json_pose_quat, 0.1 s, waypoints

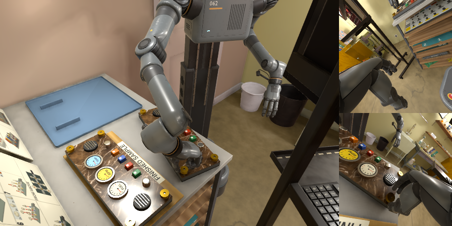R 604 -316 944, 1 0 -100, -24 97 0, 34, tips 17 21 124, 26 72 125, 6 72 125, -13 40 66. L 252 251 842, 0 0 -100, -87 50 0, 80, tips 17 2 123, 28 -94 124, 6 -95 125, -17 -96 121. Base. Camera 1066 -492 1533, -77 20 -60, 24 97 1
{"right": {"position": [0.604, -0.316, 0.944], "rotation": [0.004, -0.122, 0.992, 0.001], "gripper": 0.034, "thumb": [0.017, 0.021, 0.124], "index": [0.026, 0.072, 0.125], "middle": [0.006, 0.072, 0.125], "ring": [-0.013, 0.040, 0.066]}, "left": {"position": [0.252, 0.251, 0.842], "rotation": [0.002, 0.501, -0.866, 0.002], "gripper": 0.080, "thumb": [0.017, 0.002, 0.123], "index": [0.028, -0.094, 0.124], "middle": [0.006, -0.095, 0.125], "ring": [-0.017, -0.096, 0.121]}, "base": [0.000, 0.000, 0.000]}

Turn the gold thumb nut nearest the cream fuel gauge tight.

{"right": {"position": [0.603, -0.316, 0.936], "rotation": [0.005, -0.117, 0.993, 0.001], "gripper": 0.026, "thumb": [0.017, 0.028, 0.124], "index": [0.025, 0.066, 0.125], "middle": [0.006, 0.067, 0.125]}, "left": {"position": [0.252, 0.250, 0.841], "thumb": [0.017, 0.002, 0.124], "ring": [-0.016, -0.095, 0.121]}}
